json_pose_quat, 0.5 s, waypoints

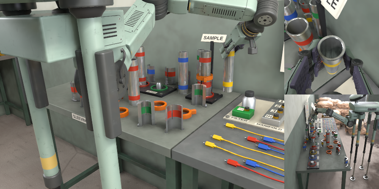R 817 -104 202, 44 63 -64, 82 -58 0, 39. Base. Camera -200 -517 412, 70 62 -34, 65 -76 -5
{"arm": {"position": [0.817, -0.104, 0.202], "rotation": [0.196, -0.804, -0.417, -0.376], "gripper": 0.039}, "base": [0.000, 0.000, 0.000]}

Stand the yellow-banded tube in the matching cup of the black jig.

{"arm": {"position": [0.731, -0.075, 0.262], "rotation": [0.131, -0.862, -0.273, -0.405], "gripper": 0.024}}
